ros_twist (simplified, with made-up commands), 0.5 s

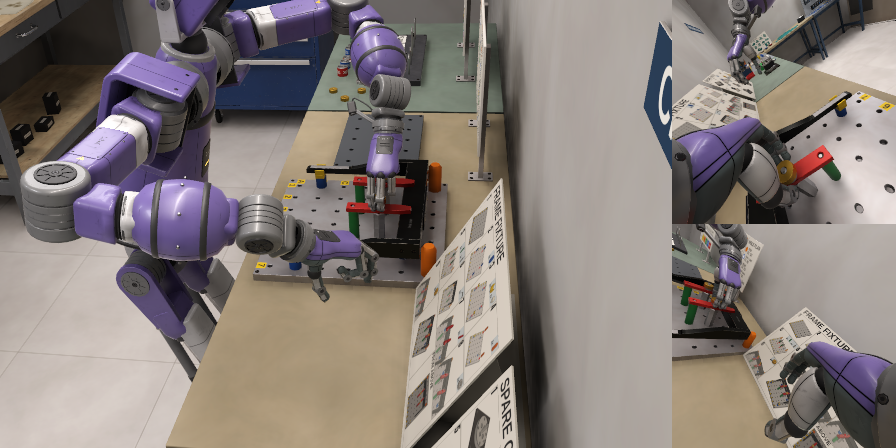R 392 -380 164, 14 10 -98, 80 57 17, 62, tips 15 8 124, 23 85 125, 6 85 126, -10 41 66. L 413 -17 104, 0 1 -100, 2 100 1, 35, tips 15 -21 124, 23 -72 125, 6 -72 126, -10 -40 66. Base. Camera 557 -1335 924, -15 82 -55, 99 14 -6

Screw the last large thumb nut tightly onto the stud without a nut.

right_twist: {linear: {x: 0.000, y: 0.000, z: 0.000}, angular: {x: 0.00, y: 0.00, z: 0.00}}
right_gripper: {position: 0.062}
right_thumb: {thumb_x: 0.000, thumb_y: 0.000, thumb_z: 0.000}
right_index: {index_x: 0.000, index_y: 0.000, index_z: 0.000}
right_middle: {middle_x: 0.000, middle_y: 0.000, middle_z: 0.000}
right_ring: {ring_x: 0.000, ring_y: 0.000, ring_z: 0.000}
left_twist: {linear: {x: -0.004, y: 0.000, z: 0.000}, angular: {x: 0.01, y: -0.01, z: 0.98}}
left_gripper: {position: 0.035}
left_thumb: {thumb_x: 0.000, thumb_y: 0.000, thumb_z: 0.000}
left_index: {index_x: 0.000, index_y: 0.000, index_z: 0.000}
left_middle: {middle_x: 0.000, middle_y: 0.000, middle_z: 0.000}
left_ring: {ring_x: 0.000, ring_y: 0.000, ring_z: 0.000}
cmd_vel: {linear: {x: 0.000, y: 0.000}, angular: {z: 0.000}}
